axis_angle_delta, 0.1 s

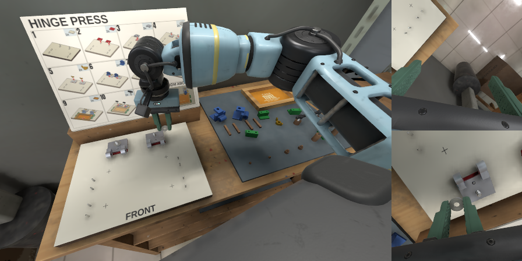R 536 -79 78, 0 0 -100, 35 94 0, 21. L 399 308 242, -1 0 -100, -42 91 0, 110. Base. Head -25 48. Camera 200 -33 416, 61 -28 -74, -42 -91 0

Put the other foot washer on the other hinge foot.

right position: 1.2 2.9 -0.5; rotation: 0.00 -0.03 1.00 10.1; gripper: 0.0
left position: 0.0 0.0 0.0
